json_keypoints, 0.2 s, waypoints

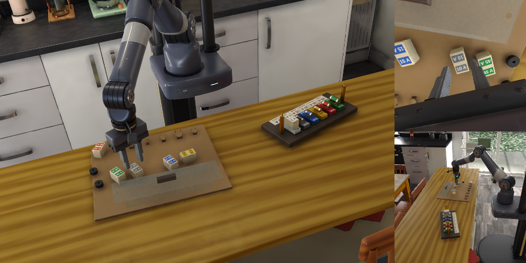R 556 -303 65, 0 -1 -100, 37 -93 1, 37. Base. Camera 1523 -341 823, -79 20 -58, 30 95 -9
{"arm": {"points": [556.4, -302.5, 185.1, 545.9, -277.2, 64.9, 566.7, -329.7, 65.3]}, "base": [0.0, 0.0, 0.000]}

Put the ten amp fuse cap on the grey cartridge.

{"arm": {"points": [556.0, -302.1, 176.2, 545.5, -276.8, 56.0, 566.4, -329.3, 56.4]}, "base": [0.4, -0.3, 0.001]}
